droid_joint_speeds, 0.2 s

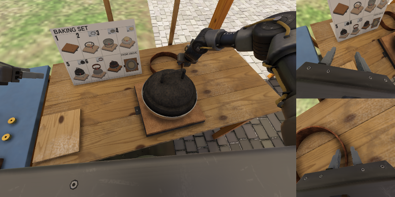R joints 90 24 -125 69 -37 -13 -36, 735 -277 28, 53 -3 -85, -9 -100 -2, 31. L joints 125 83 -115 127 -57 -4 -71, 490 414 247, 58 -27 -77, -42 -91 0, 60. Torso joints 685. Base. Camera 119 -5 607, 53 -4 -85, -7 -100 0

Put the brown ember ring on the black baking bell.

[-0.01, -0.02, 0.00, -0.03, 0.00, 0.02, -0.01, 1.00, 0.00, 0.00, 0.00, -0.01, 0.01, 0.00, 0.00, 0.45, 0.000, 0.000, 0.000, 0.00]
